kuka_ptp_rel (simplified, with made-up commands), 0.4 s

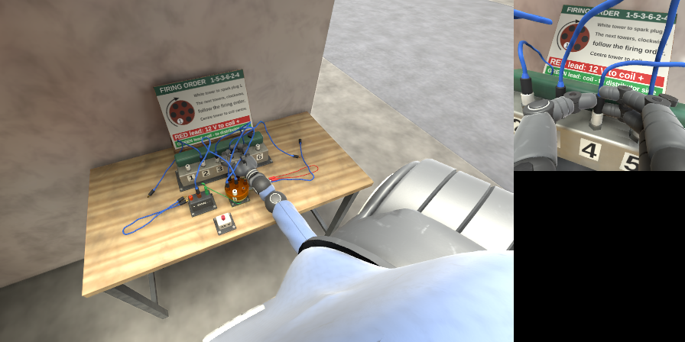R joints -9 10 10 101 -5 -4 97, 800 -432 137, 100 -7 -1, -7 -99 9, 4, tips 0 -15 159, 15 9 160, -15 15 160. Torso joints 937. Base. Head -38 50. Camera 110 -53 899, 51 -40 -76, -62 -78 0

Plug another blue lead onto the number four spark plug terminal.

PTP_REL {A1 -0.10, A2 0.02, A3 0.11, A4 1.07, A5 -0.08, A6 -0.91, A7 0.08}
GRIP(0.0)
